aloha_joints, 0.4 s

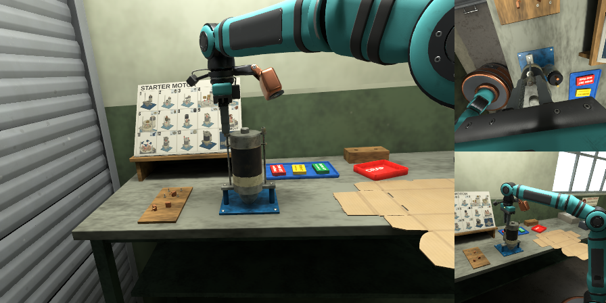R joints -7 10 78 0 92 121, 749 84 241, 0 0 -100, 91 -41 0, 24. Camera 61 352 385, 90 -35 -28, -38 -92 -8
[-0.121, 0.167, 1.360, 0.000, 1.609, 2.114, 0.22]

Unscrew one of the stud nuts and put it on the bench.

[-0.121, 0.167, 1.361, 0.003, 1.608, 2.069, 0.00]
